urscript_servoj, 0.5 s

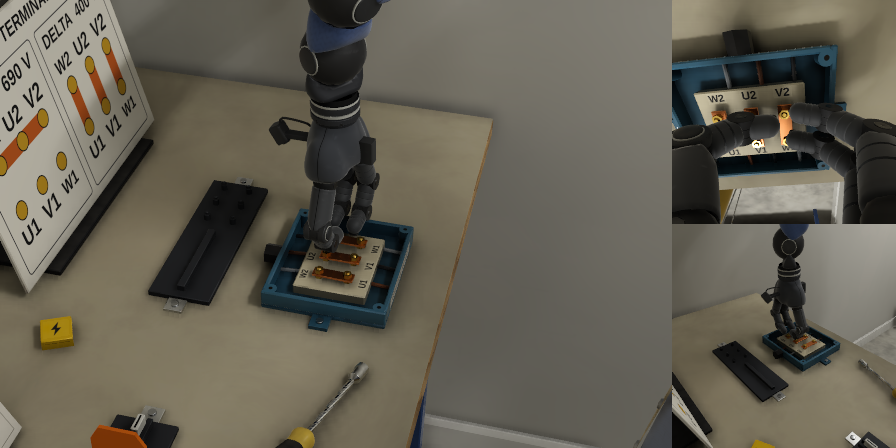R joints 124 29 -141 114 -51 17 -119, 693 -208 835, -5 -2 -100, 28 -96 0, 7, tips 0 -16 158, 15 14 160, -15 14 160. Torso joints 592. Base. Camera -25 680 1718, 50 -62 -60, -77 -64 2
servoj([2.1598, 0.5013, -2.4558, 1.9924, -0.8901, 0.2905, -2.0853])
rq_move(243)
set_thumb([0.000, -0.016, 0.158])
set_index([0.015, 0.014, 0.160])
set_middle([-0.015, 0.014, 0.160])
set_torso([0.592])
set_base([0.000, 0.000, 0.0000])

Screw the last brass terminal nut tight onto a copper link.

servoj([2.1171, 0.5368, -2.3838, 1.9888, -0.9714, 0.2582, -2.4224])
set_middle([-0.015, 0.013, 0.159])
set_torso([0.591])
set_base([0.000, 0.000, -0.0001])
